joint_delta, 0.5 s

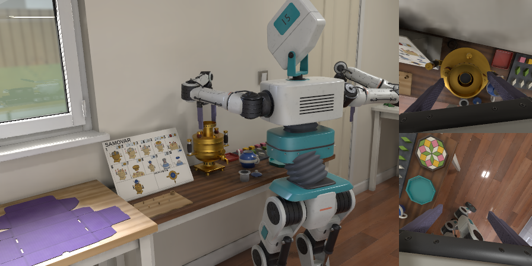R joints 137 100 -104 143 -67 115 -73, 220 -360 299, 0 0 -100, -85 -53 0, 128. L joints 100 37 -92 76 97 -96 -105, 551 237 268, 0 0 -100, 59 -81 0, 121. Torso joints 356. Base. Camera -1276 957 730, 91 -33 -25, -35 -93 -4

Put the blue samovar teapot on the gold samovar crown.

R499500499500499499499500 L531483512593533483572500 B500500500
